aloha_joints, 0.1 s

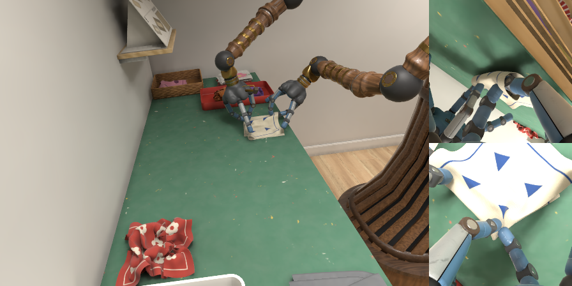R joints 30 69 -110 59 89 -76 31, 710 -239 36, -26 0 -97, 97 2 -26, 0, tips 0 -11 179, 140 0 161, 0 7 175, -141 0 161. L joints -12 28 -72 78 -18 -82 85, 582 -243 37, 71 2 -71, -71 -1 -71, 0, tips 0 11 179, 139 0 161, 1 -7 175, -140 0 160. Torso joints 482. Base. Camera 869 934 644, 0 -85 -52, -99 7 -10
[-0.208, 0.491, -1.250, 1.362, -0.323, -1.439, 1.492, 0.00, 0.000, 0.011, 0.179, 0.139, 0.000, 0.161, 0.001, -0.007, 0.175, -0.140, 0.000, 0.160, 0.524, 1.204, -1.913, 1.036, 1.550, -1.318, 0.543, 0.00, 0.000, -0.011, 0.179, 0.140, 0.000, 0.161, 0.000, 0.007, 0.175, -0.141, 0.000, 0.161, 0.482, 0.000, 0.000, 0.000]

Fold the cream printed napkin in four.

[-0.234, 0.515, -1.253, 1.340, -0.302, -1.441, 1.513, 0.00, 0.000, 0.005, 0.176, 0.140, 0.000, 0.160, 0.000, 0.003, 0.168, -0.140, 0.000, 0.160, 0.535, 1.202, -1.914, 1.032, 1.547, -1.318, 0.531, 0.00, 0.000, -0.005, 0.176, 0.141, 0.000, 0.160, 0.000, 0.000, 0.171, -0.140, 0.000, 0.161, 0.481, 0.000, 0.000, 0.000]
